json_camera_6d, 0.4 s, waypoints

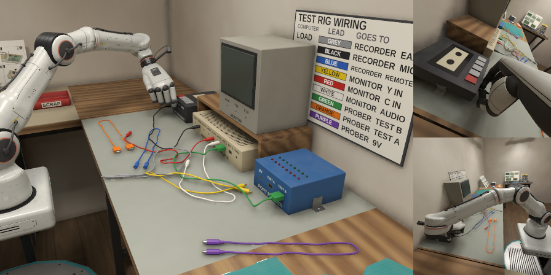R -148 -128 1500, 21 84 50, 43 38 -82, 0, tips 22 54 154, 26 78 157, 9 64 89, -14 61 79, -31 60 72. Base. Camera 519, 0 -92 -40
{"arm": {"position": [-0.148, -0.128, 1.500], "rotation": [0.879, -0.385, 0.280, 0.427, 0.377, -0.822], "gripper": 0.000, "thumb": [0.022, 0.054, 0.154], "index": [0.026, 0.078, 0.157], "middle": [0.009, 0.064, 0.089], "ring": [-0.014, 0.061, 0.079], "little": [-0.031, 0.060, 0.072]}, "base": [0.000, 0.000, 0.000]}

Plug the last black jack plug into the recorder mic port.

{"arm": {"position": [-0.146, -0.128, 1.501], "rotation": [0.876, -0.388, 0.286, 0.433, 0.374, -0.820], "gripper": 0.000, "thumb": [0.024, 0.062, 0.150], "index": [0.028, 0.069, 0.152], "middle": [0.009, 0.064, 0.089], "ring": [-0.014, 0.061, 0.079], "little": [-0.030, 0.060, 0.072]}, "base": [0.000, 0.000, 0.000]}
